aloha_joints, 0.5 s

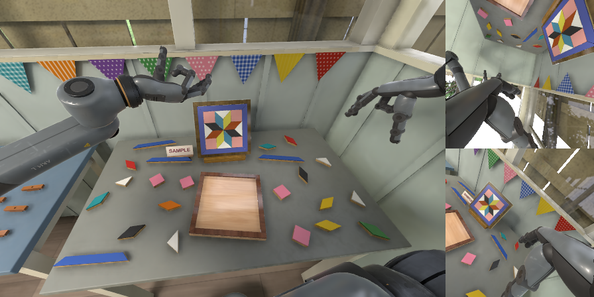R joints -27 65 67 130 88 -97 12, 352 -494 373, 0 0 -100, 100 0 0, 96, tips 17 -13 122, 29 106 123, 6 107 125, -13 40 67. L joints 64 59 -57 108 -25 13 -21, 580 -69 479, 67 -62 41, 38 76 53, 96, tips 17 13 122, 29 -106 123, 6 -107 125, -13 -40 67. Torso joints 705. Base. Camera 129 -25 624, 69 -22 -69, -30 -95 0
[1.112, 1.033, -0.993, 1.890, -0.444, 0.220, -0.374, 1.00, 0.017, 0.013, 0.122, 0.029, -0.106, 0.123, 0.006, -0.107, 0.125, -0.013, -0.040, 0.067, -0.470, 1.128, 1.162, 2.267, 1.539, -1.692, 0.209, 1.00, 0.017, -0.013, 0.122, 0.029, 0.106, 0.123, 0.006, 0.107, 0.125, -0.013, 0.040, 0.067, 0.705, 0.000, 0.000, 0.000]

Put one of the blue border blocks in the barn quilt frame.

[0.717, 1.206, -0.878, 2.151, 0.140, -0.392, 0.353, 1.00, 0.017, 0.013, 0.122, 0.029, -0.106, 0.123, 0.006, -0.107, 0.125, -0.013, -0.040, 0.067, -0.470, 1.127, 1.162, 2.267, 1.538, -1.691, 0.209, 1.00, 0.017, -0.013, 0.122, 0.029, 0.106, 0.124, 0.006, 0.107, 0.125, -0.013, 0.040, 0.066, 0.706, 0.000, 0.000, 0.000]
